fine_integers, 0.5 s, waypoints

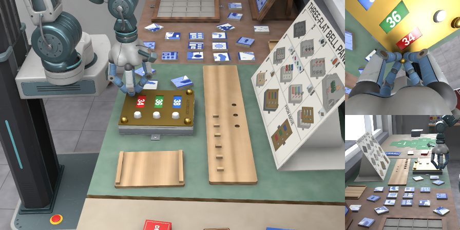R 264 -192 52, -1 1 -100, -100 -3 1, 14, tips 0 -16 157, 16 0 157, 0 17 157, -16 0 157. Base. Camera 382 -1247 725, 0 81 -59, 100 -2 -3
26386,-19229,5246,22568,-21849,-126,1401,0,-1588,15709,1646,0,15668,0,1713,15653,-1632,0,15735,0,0,0

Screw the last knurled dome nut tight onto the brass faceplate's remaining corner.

26357,-19304,5771,24741,-19354,-52,2054,0,-1989,15736,2007,0,15702,0,2087,15686,-2016,0,15784,0,0,3
